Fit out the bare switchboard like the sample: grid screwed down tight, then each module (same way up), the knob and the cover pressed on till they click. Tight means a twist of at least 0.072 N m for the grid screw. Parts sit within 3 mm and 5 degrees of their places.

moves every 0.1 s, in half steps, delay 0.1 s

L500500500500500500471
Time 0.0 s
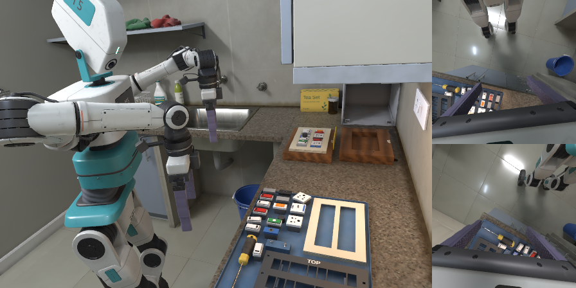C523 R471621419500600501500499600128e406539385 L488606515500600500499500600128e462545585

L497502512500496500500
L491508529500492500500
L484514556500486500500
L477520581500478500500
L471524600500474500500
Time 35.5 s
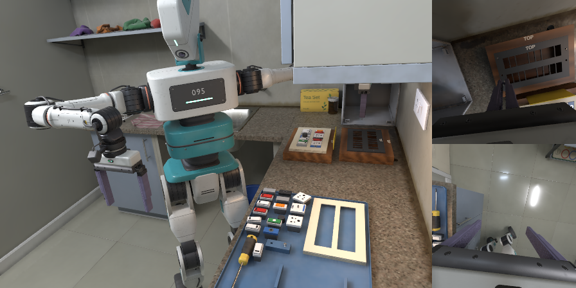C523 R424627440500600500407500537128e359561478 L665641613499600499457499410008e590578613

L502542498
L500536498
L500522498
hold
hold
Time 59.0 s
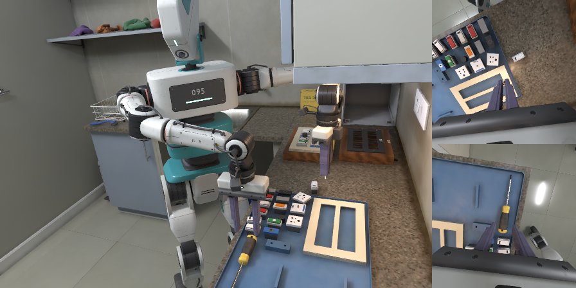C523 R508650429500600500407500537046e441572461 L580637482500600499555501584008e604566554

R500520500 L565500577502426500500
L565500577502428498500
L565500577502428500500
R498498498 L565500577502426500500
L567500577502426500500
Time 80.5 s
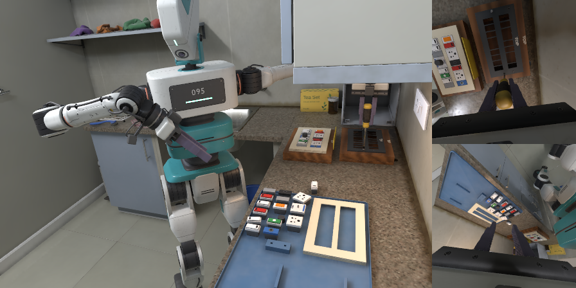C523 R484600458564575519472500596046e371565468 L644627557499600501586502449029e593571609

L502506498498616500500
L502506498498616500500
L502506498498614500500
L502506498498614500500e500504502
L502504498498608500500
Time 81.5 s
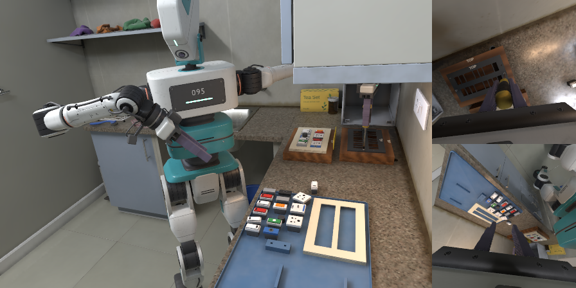C523 R484600458564575519472500596046e371565468 L644627556501600501445501417029e593571610

L500494500
L500486500498492502500
L500486500498450502500
L500492500500406500500
L500498502502390500500e502504500
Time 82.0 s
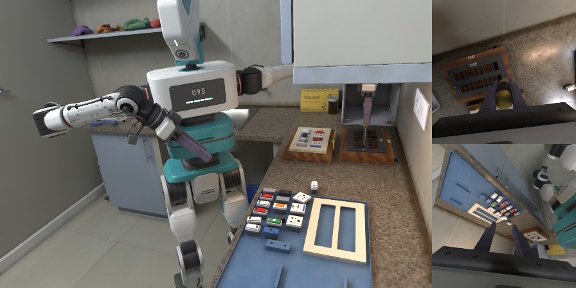C523 R484600458564575519472500596046e371565468 L644625556499600500460500409029e593571609

L498502502502386500500
L498502500500384500500
L498500500500386500500e502504502
L498498500500386502500
L500500500500384502500
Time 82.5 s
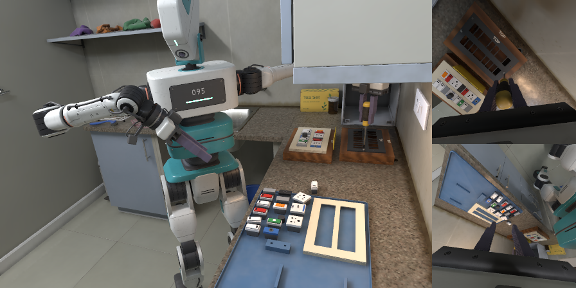C523 R484600458564575519472500596046e371565468 L644625557499600500562501422029e593571609

L500500500500384500500
L498500500500386500500e500504504
L498500498500386502500
L500500498500384502500
L500500498502384502500
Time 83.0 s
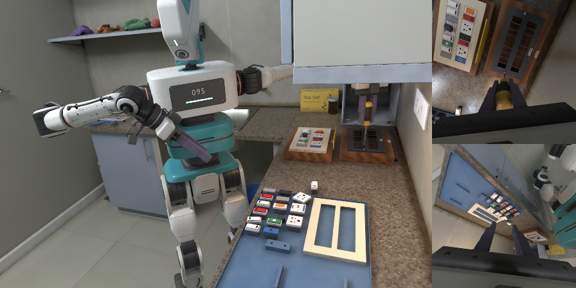C523 R484600458564575519472500596046e371565468 L644625557499600499598502521029e593571610

L498500498500384500500e500504504
L500500498500386500500
L500500500500386502500
L500502498500384502500e500500502
L500500498500384500500
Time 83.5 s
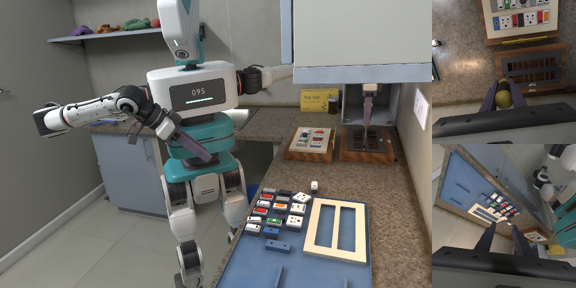C523 R484600458564575519472500596046e371565468 L644625556499600499525501597029e593571610

L502500500500384500500
L502500500500384500500e502502500
L502502500500386500500
L502504500500394500500
L500508500500434500500
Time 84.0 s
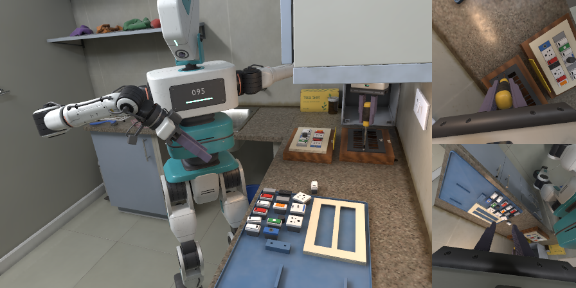C523 R484600458564575519472500596046e371565468 L644626556501600499424501565029e593571610

L500508500500486500500
L500506500500546500500e500506502
L500504500500592500500
L500502500500612500500
L500502500498616498500e500504504
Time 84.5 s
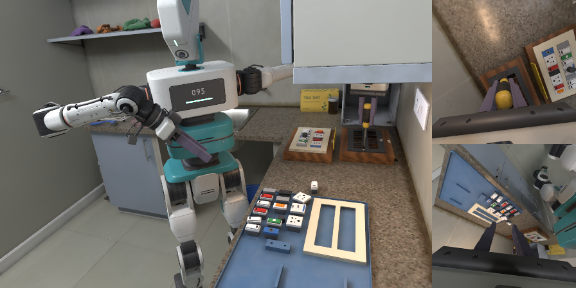C523 R484600458564575519472500596046e371565468 L644627556500600499429501571029e593571610

L500502500498616498500
L500502500500616498500
L500502500500614498500
L500502500498614498500e500502502
L500502500498616498500
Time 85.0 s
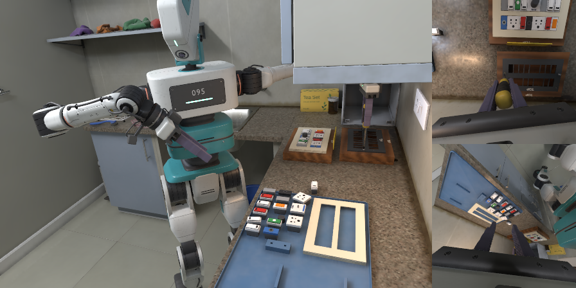C523 R484600458564575519472500596046e371565468 L644627556499600499532501595029e592571610

L502502500498616500500
L502502498498616500500e504502498
L500502498498616498500
L500502498498616498500
L502502500498616500500e500502502
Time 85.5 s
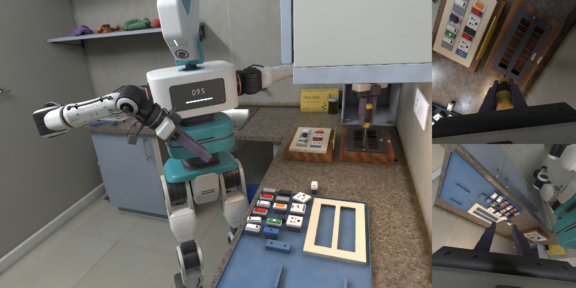C523 R484600458564575519472500596046e371565468 L644627557498600500599502514029e593571610

L502502498498614500500
L502502498498614500500
L502502498498616500500e500502502
L502502498498616500500
L500502498498616500500
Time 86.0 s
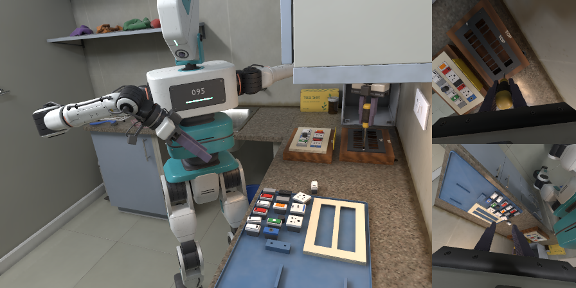C523 R484600458564575519472500596046e371565468 L644627557499600501556502417029e593571609

L500502498498616500500e498502504
L500502498498616500500
L500502498498608500500
L500502498498566500500
hold
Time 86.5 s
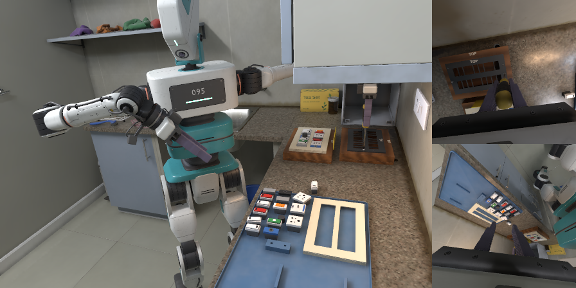C523 R484600458564575519472500596046e371565468 L644627557501600501453501412029e593571610

hold
L500502500498500502500
hold
hold
L500492498
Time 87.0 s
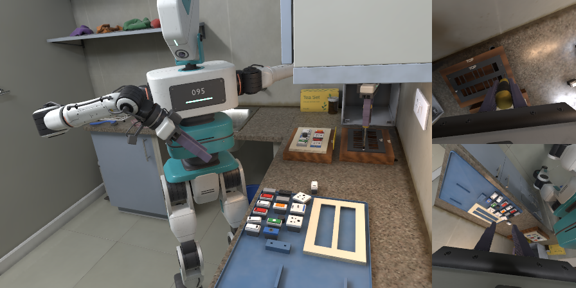C523 R484600458564575519472500596046e371565468 L645627557500600501444501417029e593571610

L500484500500492500500
L500486500500450500500e502506500
L498494502500406500500e502506498
L500498502500388502500
L500500502500386502500
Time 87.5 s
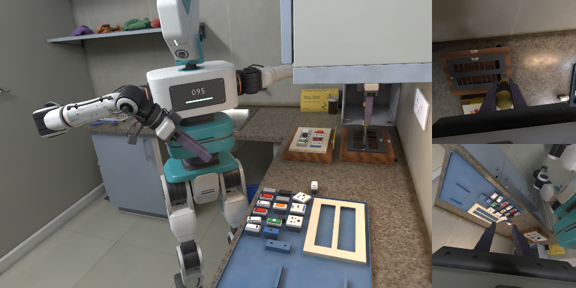C523 R484600458564575519472500596046e371565468 L644625557499600501490500401029e593571609

L498500500502386500500
L498500500502384500500e502502500
L498500500500384500500
L498500500500384500500
L498500500500384502500e500502502
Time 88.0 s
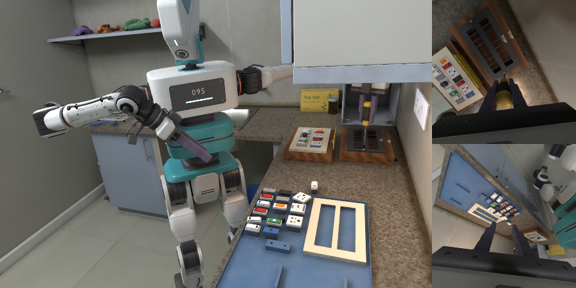C523 R484600458564575519472500596046e371565468 L644625557499600500578501437029e593571609

L498500500500386502500
L500500498500386502500
L500500498500384500500e502504504
L498500498502384500500
L498500498500386502500
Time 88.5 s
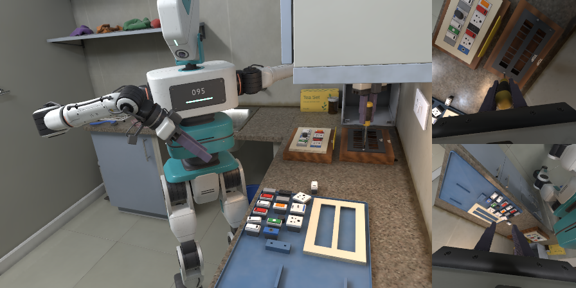C523 R484600458564575519472500596046e371565468 L644625556499600499591502542029e593571610

L500500498500386502500e502500500
L502500500500384500500
L502500498500384500500
L500500500500384500500e500502502
L500500500500384502500
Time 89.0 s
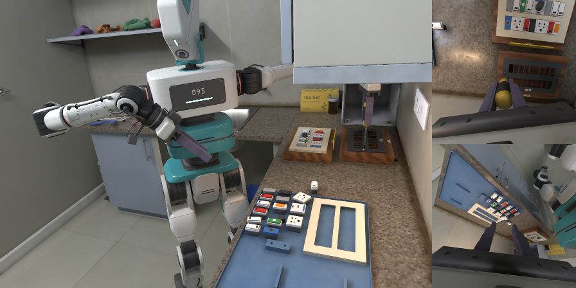C523 R484600458564575519472500596046e371565468 L644625556500600499503501600029e593571610

L502502500500386502500
L502502498500386500500e502504500
L502504498500392500500
L500506500500434500500
L500508502500486500500
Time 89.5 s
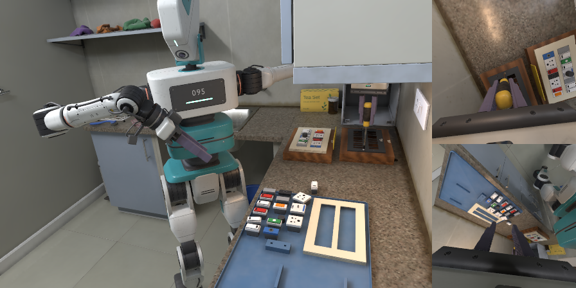C523 R484600458564575519472500596046e371565468 L644626556500600499413501549029e593572610

L500506502500546500500
L500502500500592498500
L498500500500610498500e500504504
L500500500498614498500
L500500500498616498500
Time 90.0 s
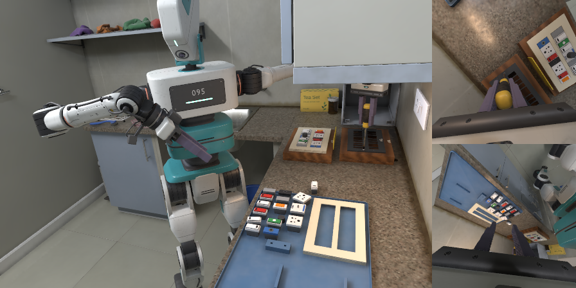C523 R484600458564575519472500596046e371565468 L644627556500600499456501590029e592572611

L500500498500616498500
L500500498500616498500e502504500
L500500500498616498500
L500500500498616498500
L500500500498616498500
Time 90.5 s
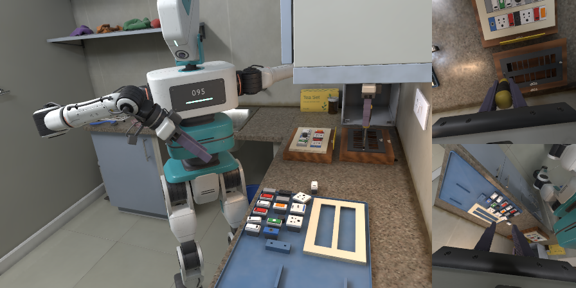C523 R484600458564575519472500596046e371565468 L644627557499600499552501585029e592572610

L502500498498614500500e502504498
Re500496500 L502500500498614500500
L500500498498616498500e500502502
L500500500498616498500
L502500498498616500500
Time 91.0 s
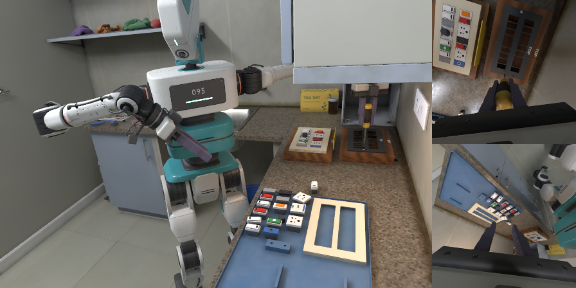C523 R484600458564575519472500596046e371565468 L644627557499600500600501492029e593571610

L502500498498616500500e502500500
L500500498498616500500
L500500498498614500500
L500500498498614500500e502504502
L502500498498616502500
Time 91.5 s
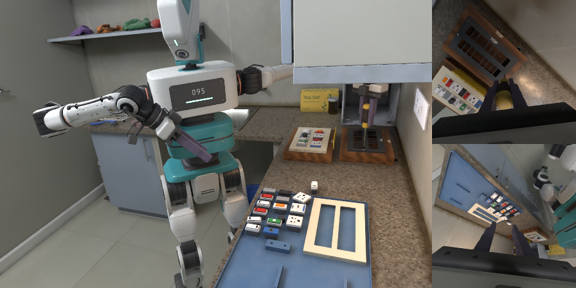C523 R484600458564575519472500596046e371565468 L644627557500600502537502407029e593571610

L502500498498616502500
L500500498498608500500
L498500500498566500500
L500500500498522500500
hold
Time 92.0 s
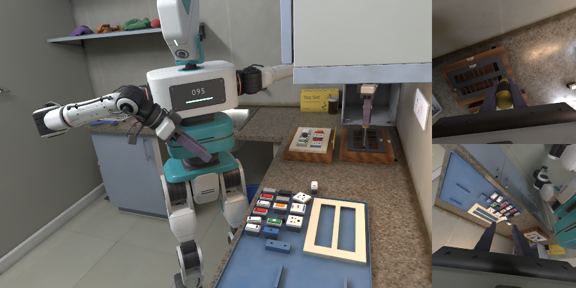C523 R484600458564575519472500596046e371565468 L644627556500600501446501416029e593570610

hold
L500490500
L500482500500492500500e504508498
L500486500500450500500
L500494500500406502500
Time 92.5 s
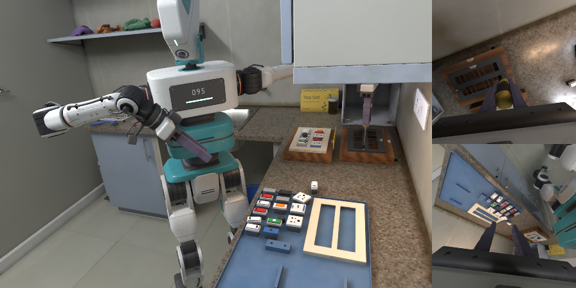C523 R484600458564575519472500596046e371565468 L644626556500600501446501416029e593571609

L498500502500388502500
L498500502502386500500e500502502
L498500502502386500500
L498500500500386500500
L500500500500384500500e500502502
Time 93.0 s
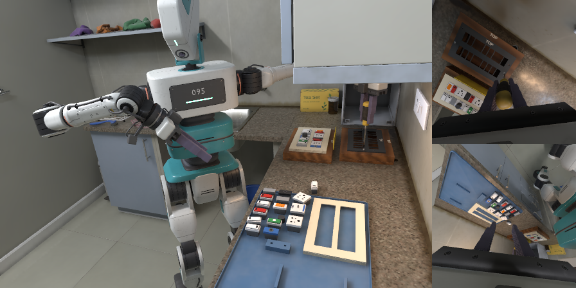C523 R484600458564575519472500596046e371565468 L644625557499600501553501415029e593571609

L498500500500384502500
L498500498500384502500
L500500498500384500500e498502504
L498500500500386500500
L498500500500386502500
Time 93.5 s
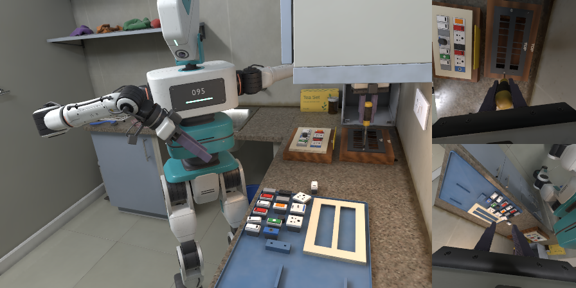C523 R484600458564575519472500596046e371565468 L644625557499600499600501499029e593571610

L500500498500384502500e500502502
L500500498500384502500
L500500498500386502500
L500500498500386500500e500504502
L500500498502384500500
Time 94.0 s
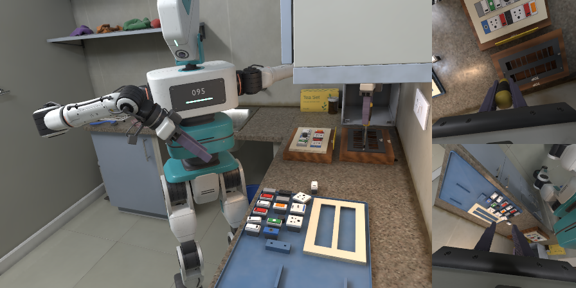C523 R484600458564575519472500596046e371565468 L644625556499600498546502589029e593571610

L500500500500384502500
L502500500500384502500e502502500
L502500500500384500500
L502502498500386500500
L500504500500394500500e502502500
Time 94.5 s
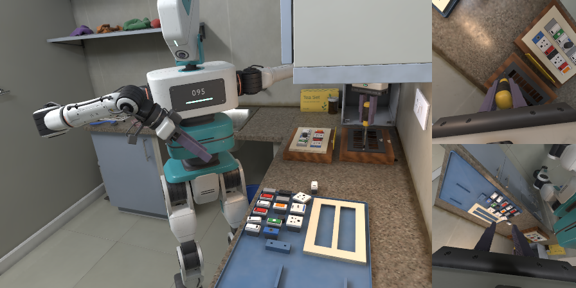C523 R484600458564575519472500596046e371565468 L644626556500600499440501580029e593572610

L500506500500434500500
L500508500500486500500
L500506500500546500500
L500502500500592500500
L498500500500610498500
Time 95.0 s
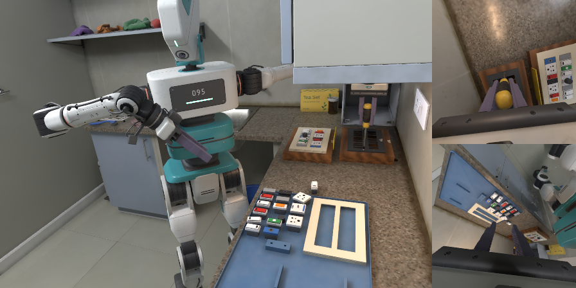C523 R484600458564575519472500596046e371565468 L644627556500600499416501555029e593572610

Re498500500 L498500500498614498500e498504502
L500500500498616500500
L500500500500616500500
L500500500500614498500e500500502
L500500500498614498500
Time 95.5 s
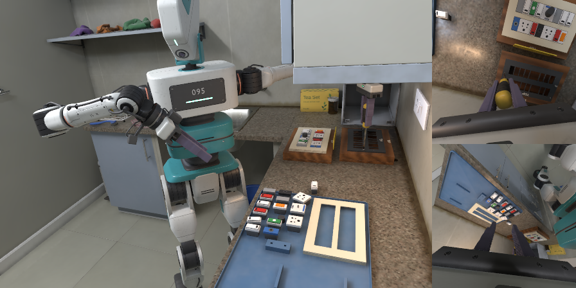C523 R484600458564575519472500596046e371565468 L644627556499600499510501599029e592571610

L500500500498616498500
L500500500498616498500e500502502
L500500500498616500500
L502500498498616500500
L500500498498616498500e502502500
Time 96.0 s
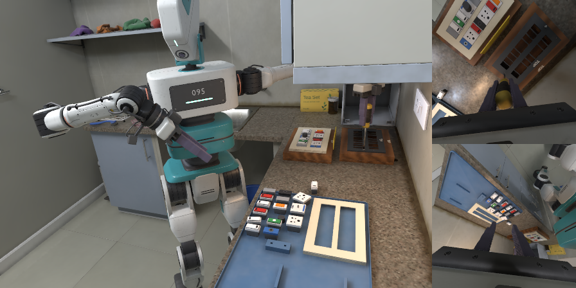C523 R484600458564575519472500596046e371565468 L644627557499600500593502535029e593571610

Re496492502 L500500498498616498500
L502500500498614500500
L502500500498614500500e502502500
L500500498498616500500
L500498498498616500500
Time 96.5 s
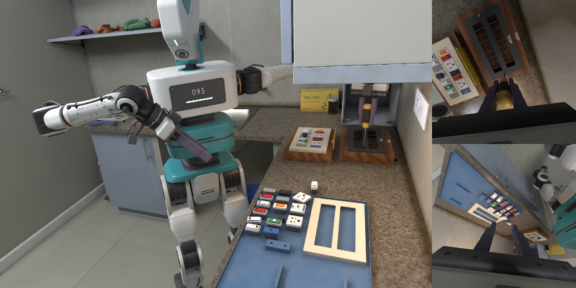C523 R484600458564575519472500596046e371564468 L644627557499600501574501432029e593571610

L500498498498616500500e500500502
L500498498498616500500
L500500498498614500500
L500500498498606502500e502502500
L500500500500566502500
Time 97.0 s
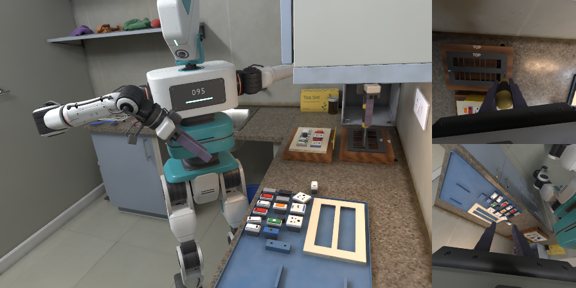C523 R484600458564575519472500596046e371564468 L644627557501600501472501404029e593571610

L500500500500522500500
hold
hold
L500494500
L500488500
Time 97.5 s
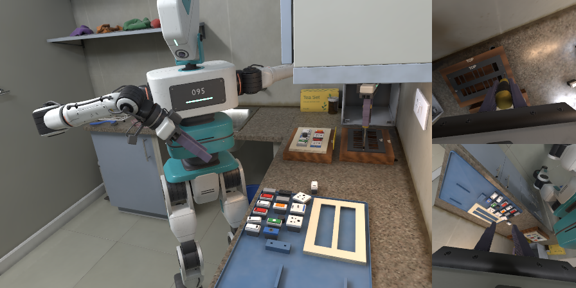C523 R484600458564575519472500596046e371564468 L644627556501600501445501417029e593571610

L500490500500502500500
L500496500
L500498500
L500498500500496502500
hold
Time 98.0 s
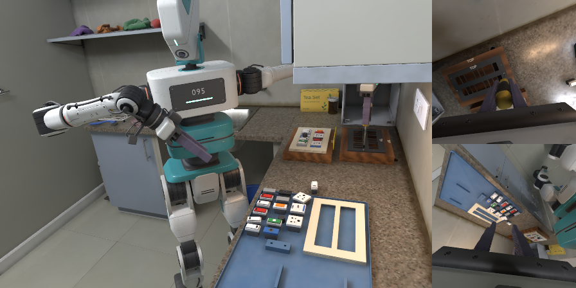C523 R484600458564575519472500596046e371564468 L644626556500600501444501417029e593571610

L500498500500502500500
hold
hold
hold
L500492500
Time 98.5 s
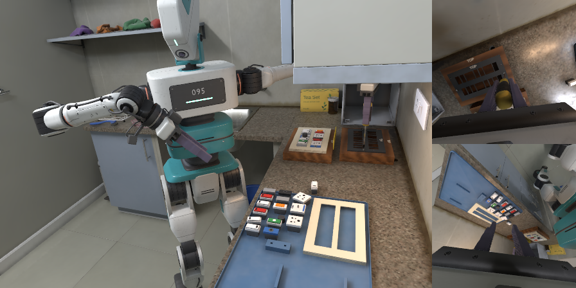C523 R484600458564575519472500596046e371564468 L644625556500600501445501417029e593571609

L500484500500496500500
L500486500500480500500
L500496500500460500500
L500500500500432500500
L500500500500410498500e502506502
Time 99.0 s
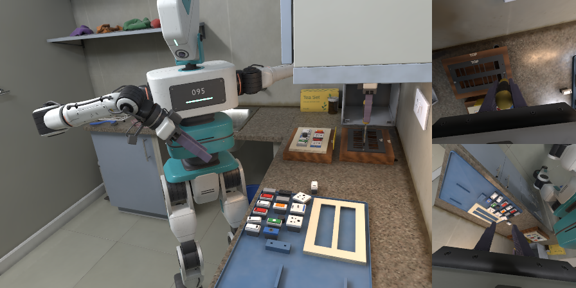C523 R484600458564575519472500596046e371564468 L644623556500600501465501406029e593571609

L500498500500398498500
L500498500500394500500
L500500500500392500500
L500500498500390500500e504504500
L500498500500390500500
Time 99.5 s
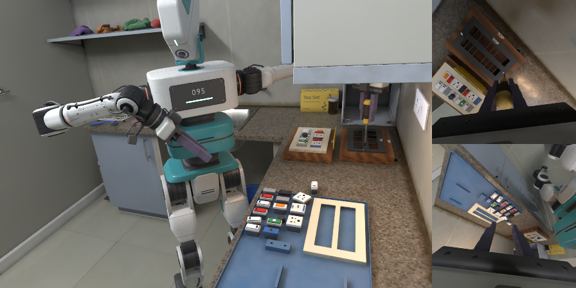C523 R484600458564575519472500596046e371564468 L644623556500600501560500420029e593571609

L500498500500390500500
L500500500500390498500
L500498500500390498500e500504502
L500498500500392500500
L500500500500392500500
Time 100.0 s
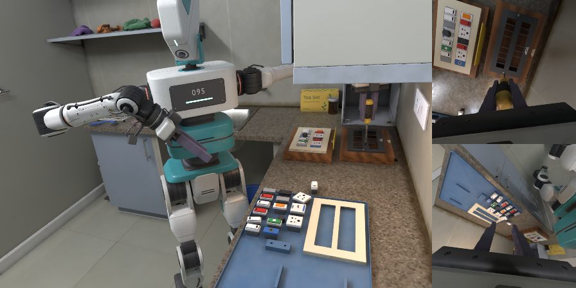C523 R484600458564575519472500596046e371564468 L645623557501600501599499513029e593571609

L500500500500390500500e500502502
L498498500498390500500
L500498500500390500500
L500500500500390500500e502502500
L500500498500390498500
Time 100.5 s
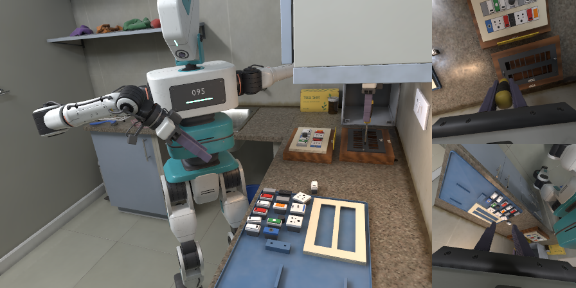C523 R484600458564575519472500596046e371564468 L645623557500600501537499593029e593571609

L500498500500390498500
Re500498500 L500498500498390498500e500504500
L500498500498390498500
L500500500500390500500
L500500500500390500500
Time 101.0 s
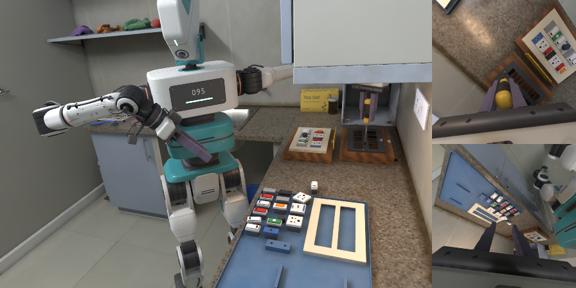C523 R484600458564575519472500596046e371564468 L645622557501600501437500578029e593572609

Re500500500 L500498500498392498500e500506500
L500498500498392498500
L500500500500396500500
L500500500500408500500
L500498500500430498500
